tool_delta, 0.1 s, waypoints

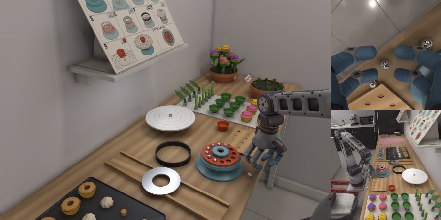R 335 630 743, -1 100 -1, -95 -1 -32, 22, tips 19 -19 130, 18 19 130, -18 19 130, -18 -19 131. Camera 652, -1 47 88, 100 2 0

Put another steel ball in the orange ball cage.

R500498505501500499500t500500500i500500500m500500500r500500500
